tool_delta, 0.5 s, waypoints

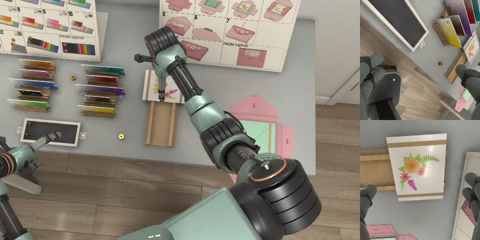R -43 1216 522, 0 100 2, 10 -2 100, 122, tips 0 -70 145, 12 69 146, -12 69 147. L -377 1171 280, 37 81 45, 65 -58 50, 101, tips 0 60 146, 12 -58 147, -12 -58 147. Base. Camera 1308, 0 95 30, 100 0 0

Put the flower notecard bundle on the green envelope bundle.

R500498568500500499499t500500500i500499500m500500500 L500500500500500500499t500500500i500501500m500501500 B500500500
